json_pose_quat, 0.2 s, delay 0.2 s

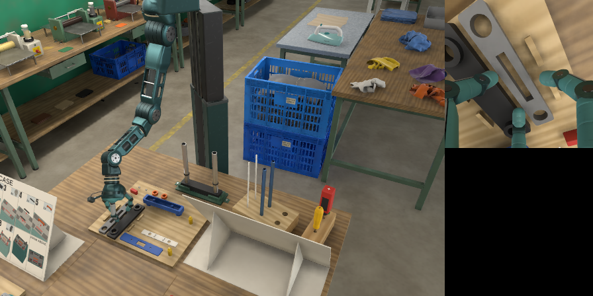R 420 303 41, 0 0 -100, -35 -94 0, 60, tips 0 -39 152, 33 19 153, -33 19 153. Base. Camera 431 1498 1166, -31 -75 -59, -92 39 -2
{"arm": {"position": [0.420, 0.303, 0.041], "rotation": [0.002, -0.984, 0.176, 0.001], "gripper": 0.060, "thumb": [0.000, -0.039, 0.152], "index": [0.033, 0.019, 0.153], "middle": [-0.033, 0.019, 0.153]}, "base": [0.000, 0.000, 0.000]}

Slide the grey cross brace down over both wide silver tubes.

{"arm": {"position": [0.421, 0.300, 0.037], "rotation": [0.002, -0.984, 0.176, 0.000], "gripper": 0.061, "thumb": [0.000, -0.039, 0.153], "index": [0.034, 0.019, 0.153]}}
